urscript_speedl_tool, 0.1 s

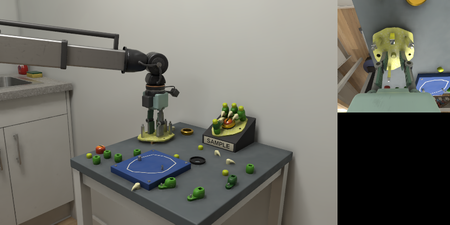R -41 336 986, 0 100 0, 74 0 -67, 30. Base. Camera 366, 0 27 96, 100 -1 0

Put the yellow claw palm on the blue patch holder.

speedl(in_tool([0.000, 0.001, -0.003, 0.00, 0.00, 0.00]), a=5)
rq_move(255)
set_base([0.000, 0.000, 0.00])
